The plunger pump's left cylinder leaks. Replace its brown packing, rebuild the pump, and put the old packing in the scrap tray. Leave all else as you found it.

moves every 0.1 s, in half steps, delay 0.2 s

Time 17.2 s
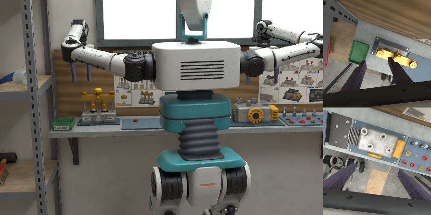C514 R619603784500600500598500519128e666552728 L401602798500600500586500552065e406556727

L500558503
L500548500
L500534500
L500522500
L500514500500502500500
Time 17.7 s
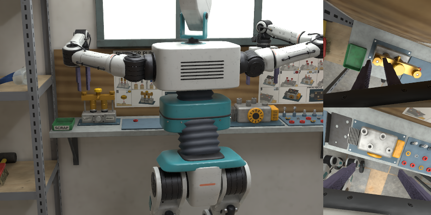C514 R619603784500600500598500519128e666552728 L402615802500600500586500552034e406560728

L500508500500516500500
L500504500500530500488
L500500500500538500500
L500498500500536500500
L500500500500522500500
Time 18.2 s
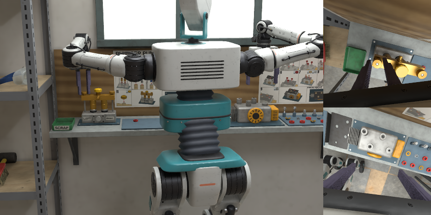C514 R619603784500600500598500519128e666552728 L403618802500600500591500541034e406562728

hold
L500500500500500500495
L500500500500500500490
hold
L500500500500492500500
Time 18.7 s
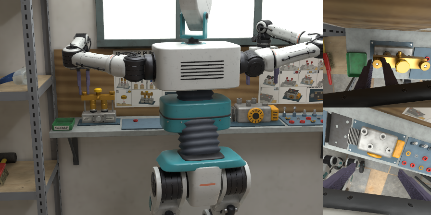C514 R619603784500600500598500519128e666552728 L403618802500600500597500525026e406562728

L500500500500456500500
L500500500500414500500
L500500500500396500500e500494497
L500498500500394500500
L500498500500392500500
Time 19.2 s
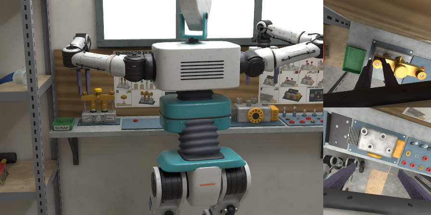C514 R619603784500600500598500519128e666552728 L402618802500600500583500555026e406562728

L500498500500392500500
L500498500500392500500
L502498501500392500500
L502498501500394500500
L502498501500398500510
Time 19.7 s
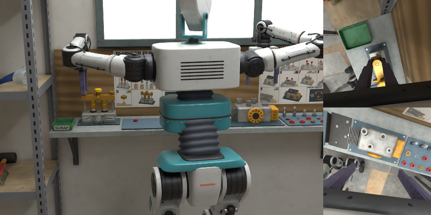C514 R619603784500600500598500519128e666552728 L402618802500600500498500600026e406562727

L502498501500422500508
L502498501500458500500
L500500500500522500500
L500502500500578500500
L498502499500602500500e500492500
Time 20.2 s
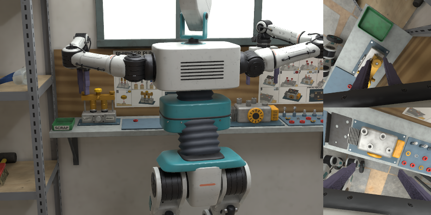C514 R619603784500600500598500519128e666552728 L403618802500600500429500570036e406562728

L500500500499606502500
L500498500500608500500
L500500500500608500500
L498502499500606500500
L500500500500606500500
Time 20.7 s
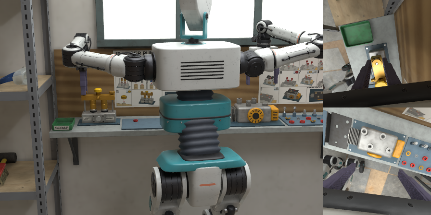C514 R619603784500600500598500519128e666552728 L403618802500600500509500600034e406561728

L500500500500608500500
L500500500500604500488
L500500500500578500500
L500500500500540500500
L500500500500478500500
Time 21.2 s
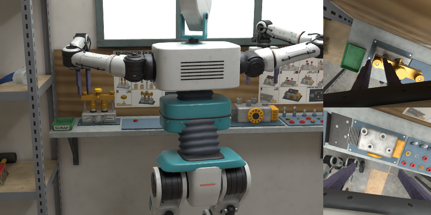C514 R619603784500600500598500519128e666552728 L403618802500600500584500554034e406562728

L500500500500422500500
L500500500499398502500
L500500500499394502500e502492501
L500500500500392500495
L500500500500392500500
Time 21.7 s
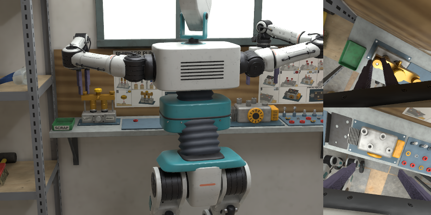C514 R619603784500600500598500519128e666552728 L403618802500600500571500571027e406562728

L500500500500392500500
L500500500500394500500
L500500500500394500500
L502500501500398500510
L502500501500422500507
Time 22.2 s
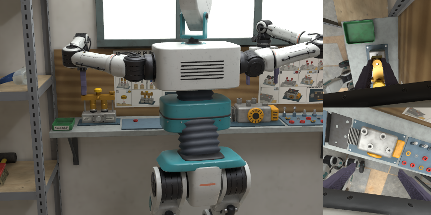C514 R619603784500600500598500519128e666552728 L402618802500600500478500598027e406562728

L502500501500450500500
L502500501500476500500
hold
L498500499
L498500499500500500500
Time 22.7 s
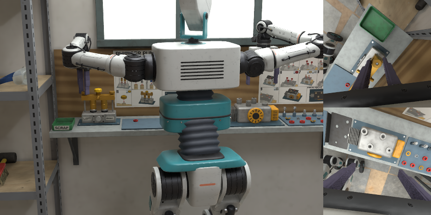C514 R619603784500600500598500519128e666552728 L403618802500600500425500567034e406562728

hold
hold
L500500500500546500500
L500500500500590500500
L500500500500606500500
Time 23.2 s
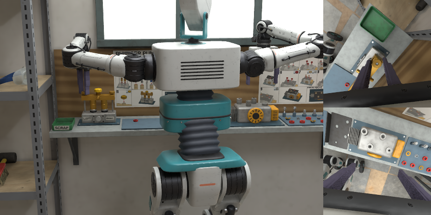C514 R619603784500600500598500519128e666552728 L403618802500600500428500569034e406562728

L500500500500606500500
L500500500500606500500e500494500
L500500500500608500500
L500500500500608500500
L500500500500606500500
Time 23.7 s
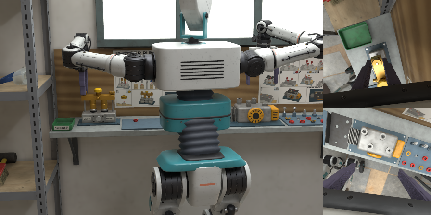C514 R619603784500600500598500519128e666552728 L403618802500600500519500598034e406562728

L500500500500606500500
L500500500500602500488
L500500500500578500500
L500500500500542500500
L500500500500480500500
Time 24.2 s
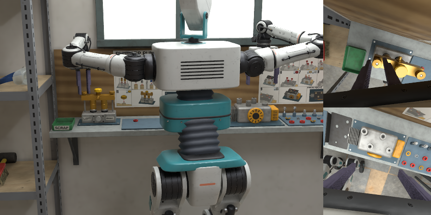C514 R619603784500600500598500519128e666552728 L403618802500600500588500547034e406562728

L500500500500422500500
L500500500500396500494
L500500500500392500500e500494500
L500500500500394500500
L500500500500394500500
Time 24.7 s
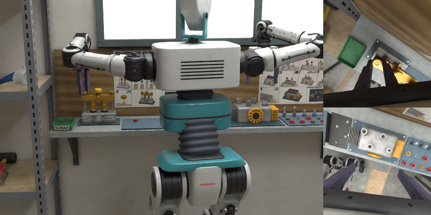C514 R619603784500600500598500519128e666552728 L403618802500600500563500578027e406562728

L500500500500392500500
L500500500500392500500
L500500500500392500500
L500500500500398500510
L500500500500422500507
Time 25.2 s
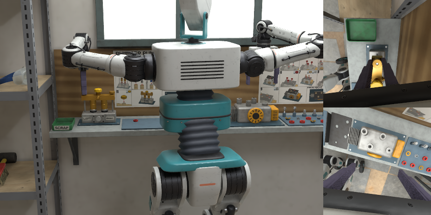C514 R619603784500600500598500519128e666552728 L403618802500600500468500595027e406562727

L500500500500458500500
L500500500500522500500
L500500500500578500500
L500500500500602500500e500496500
L500500500500606500500
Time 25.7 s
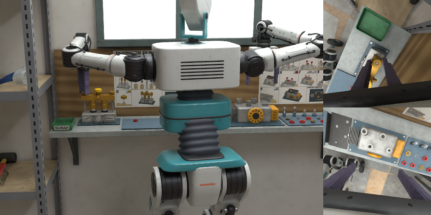C514 R619603784500600500598500519128e666552728 L403618802500600500436500577034e406562727

L500500500500608500500
L500500500500608500500
L500500500500608500500
L500500500500606500500
L500500500499606502500
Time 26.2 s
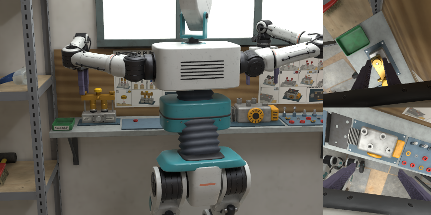C514 R619603784500600500598500519128e666552728 L403618802500600501538499592034e406562727

L500500500499602502488
L500500500500578500500
L500500500500542500500e500492497
L500500500500480500500
L500500500500422500500
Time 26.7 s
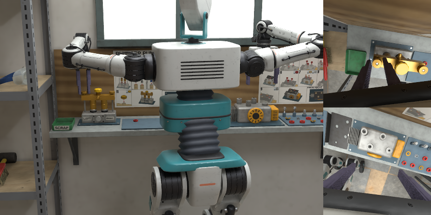C514 R619603784500600500598500519128e666552728 L403618802500600500595500532034e406562728

L500500500500396500500
L500500500500392500494
L500500500500394500500
L500500500500394500500
L500500500500392500500
